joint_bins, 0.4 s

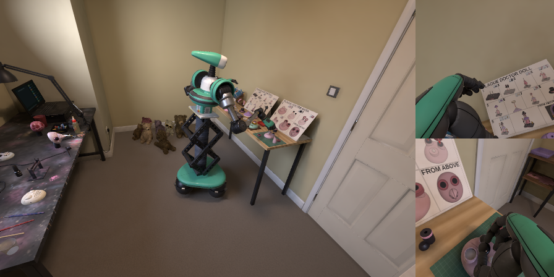R joints 13 39 -18 110 0 -82 105, 525 -330 78, 43 16 -89, 34 -94 -1, 8, tips 18 30 107, 18 63 108, 6 44 68, -10 41 61, -21 40 55. L joints -15 53 26 136 39 -42 39, 489 306 316, 63 -23 -74, -77 -9 -63, 96, tips 15 12 123, 21 -106 124, 4 -106 125, -13 -107 122, -28 -104 102. Torso joints 284. Base. Camera -687 -1365 782, 41 76 -50, 90 -44 6

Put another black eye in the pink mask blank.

134 121 122 116 123 134 129 14 128 128 128 128 128 128 128 128 128 128 128 128 128 128 128 128 128 128 128 128 128 128 255 128 128 128 128 128 128 128 128 128 128 128 128 128 128 128 128 128 128 128
